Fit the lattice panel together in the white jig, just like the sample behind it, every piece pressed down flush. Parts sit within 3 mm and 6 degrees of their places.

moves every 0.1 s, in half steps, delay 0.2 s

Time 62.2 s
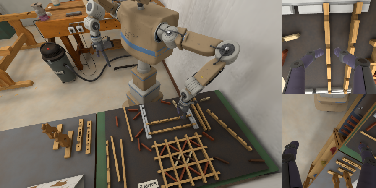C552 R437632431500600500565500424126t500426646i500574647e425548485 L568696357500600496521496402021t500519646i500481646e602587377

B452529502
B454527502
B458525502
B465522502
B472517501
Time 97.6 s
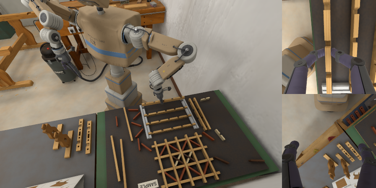C552 R389632404500600500584500445126t500426646i500574647e362548452 L535697387522597507520502402005t500509645i500488646e559595392

L500524502
L498522504
L500518504
L500514502
L496510502
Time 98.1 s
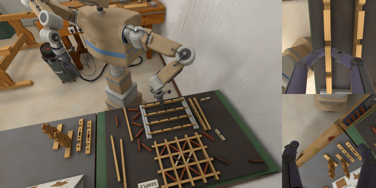C552 R389632404500600500584500445126t500426646i500574647e362548452 L535703387522597511521506402005t500509645i500488646e557597388

L494508502
L494508502
L494508502
L494510502
L496512502
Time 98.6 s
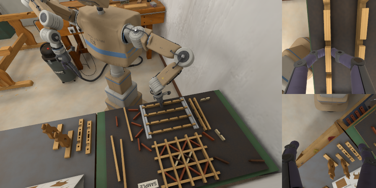C552 R389632404500600500584500445126t500426646i500574647e362548452 L535706387522597511521506402005t500509645i500488646e556598386

hold
Lt500473483i500540474
hold
hold
L498500502t500486493i500523489
L498496502t500500501i500501500
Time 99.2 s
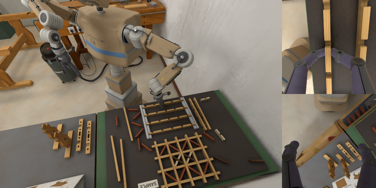C552 R389632404500600500584500445126t500426646i500574647e362548452 L535707387522597510520506402005t500509645i500488645e555599386

Lt500502500i500498500
L498496502t500504500i500497500
L500488504t500507500i500495500
L500476504t500508500i500495500
L500470504i500497500
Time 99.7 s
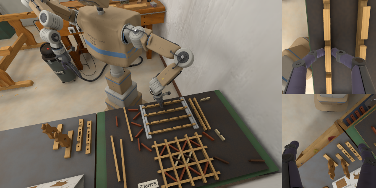C552 R389632404500600500584500445126t500426646i500574647e362548452 L535707387522597510520506402012t500513645i500484646e556598387

L498466502500502500500t500502500
L486462495502510502500
L469462486504522504500t500500501
L442472471505542508500
L417486457507558513500
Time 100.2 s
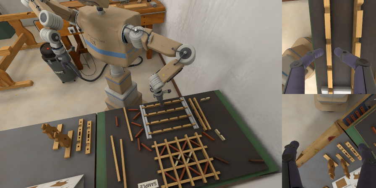C552 R389632404500600500584500445126t500426646i500574647e362548452 L534699386521597510518506402022t500519645i500481646e558596389

L402494448507566515500
L392496443505570514500
L388496443505572516500
L386496441503572516500e424508442
L390496443501570516500
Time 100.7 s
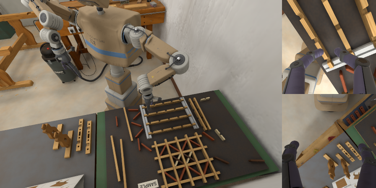C552 R389632404500600500584500445126t500426646i500574647e362548452 L509696372514599506459511409022t500520646i500481646e542601373

L392498443499570514500
L394508446497570514500
L404518450495566512500
L431520464495552508500
L459514481498532506500
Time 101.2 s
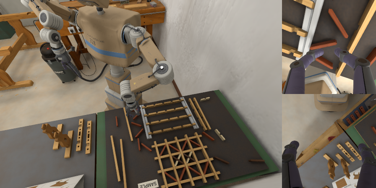C552 R389632404500600500584500445126t500426646i500574647e362548452 L483697358504600502415505447022t500520646i500481646e526603363

L483506493498516504500
hold
hold
hold
hold
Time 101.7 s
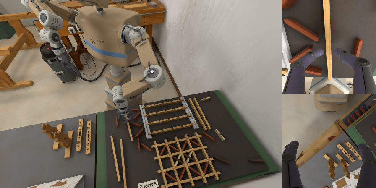C552 R389632404500600500584500445126t500426646i500574647e362548452 L472701352500600500404500472022t500520646i500481646e518605361

hold
L500516502t500494500i500504501
L500532502502500500500
L500524502t500494500
Lt500494500i500506500
